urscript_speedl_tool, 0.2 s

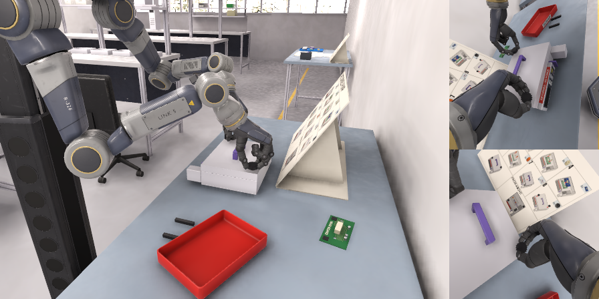R 77 360 701, 0 100 0, 96 0 28, 18, tips 16 30 124, 24 63 125, 6 63 124, -9 40 59, -21 40 53. L 16 361 906, -1 100 0, -38 0 92, 18, tips 15 -31 123, 24 -64 125, 6 -63 124, -10 -40 59, -21 -40 54. Base. Camera 447, 0 42 91, 100 -1 0

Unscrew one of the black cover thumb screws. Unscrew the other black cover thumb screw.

speedl(in_tool([-0.001, -0.001, -0.001, 0.02, -0.03, -2.03]), a=5) # right
rq_move(246) # right
set_thumb([0.000, 0.000, 0.000]) # right
set_index([0.000, 0.000, 0.000]) # right
set_middle([0.000, 0.000, 0.000]) # right
set_ring([0.000, 0.005, -0.005]) # right
set_little([-0.001, 0.006, -0.005]) # right
speedl(in_tool([0.003, -0.003, -0.002, 0.03, -0.02, -2.06]), a=5) # left
rq_move(246) # left
set_thumb([0.000, 0.000, 0.000]) # left
set_index([0.000, 0.000, 0.000]) # left
set_middle([0.000, 0.000, 0.000]) # left
set_ring([0.000, -0.002, -0.006]) # left
set_little([0.000, 0.000, 0.000]) # left
set_base([0.000, 0.000, 0.00])
